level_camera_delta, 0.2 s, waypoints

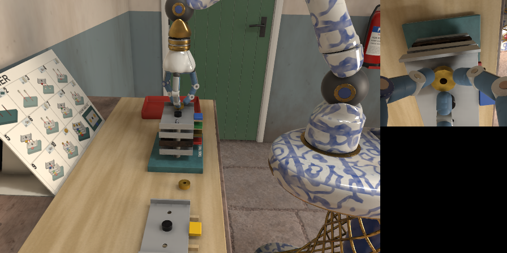R -27 321 805, 0 100 0, 78 0 -63, 23, tips 0 -20 146, 17 10 146, -16 10 146. Base. Camera 487, 1 45 89, 100 -2 0

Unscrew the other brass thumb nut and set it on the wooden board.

R500500500500555500505t500497500i502501500m498501500 B500500500
